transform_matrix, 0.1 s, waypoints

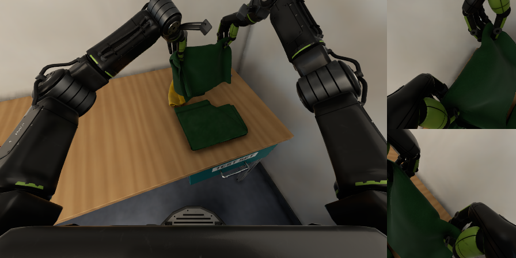R 723 -127 1100, 14 11 -98, 76 63 18, 3, tips 18 43 122, 22 62 126, 5 60 125, -13 55 122, -27 56 109. L 660 46 1083, 17 3 -98, -98 14 -17, 3, tips 17 -41 123, 20 -60 126, 3 -59 125, -13 -54 122, -28 -54 109. Base. Head 0 54. Camera 99 -1 1388, 58 0 -81, 0 -100 0
right matrix: -0.638 0.756 0.145 0.723 0.770 0.629 0.105 -0.127 -0.012 0.179 -0.984 1.100; gripper: 0.003; thumb: 0.018 0.043 0.122; index: 0.022 0.062 0.126; middle: 0.005 0.060 0.125; ring: -0.013 0.055 0.122; little: -0.027 0.056 0.109
left matrix: -0.131 -0.976 0.173 0.660 -0.990 0.139 0.033 0.046 -0.057 -0.167 -0.984 1.083; gripper: 0.003; thumb: 0.017 -0.041 0.123; index: 0.020 -0.060 0.126; middle: 0.003 -0.059 0.125; ring: -0.013 -0.054 0.122; little: -0.028 -0.054 0.109
base: 0.000 0.000 0.000
head: -0.001 0.948

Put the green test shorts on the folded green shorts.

right matrix: -0.638 0.756 0.145 0.713 0.770 0.629 0.105 -0.124 -0.012 0.179 -0.984 1.086; gripper: 0.000; thumb: 0.019 0.065 0.111; index: 0.020 0.043 0.119; middle: 0.005 0.052 0.121; little: -0.027 0.057 0.109
left matrix: -0.129 -0.977 0.171 0.649 -0.990 0.137 0.032 0.049 -0.055 -0.165 -0.985 1.072; gripper: 0.000; thumb: 0.018 -0.066 0.111; index: 0.020 -0.042 0.118; middle: 0.004 -0.050 0.121; ring: -0.013 -0.052 0.122; little: -0.028 -0.055 0.109
head: -0.001 0.937
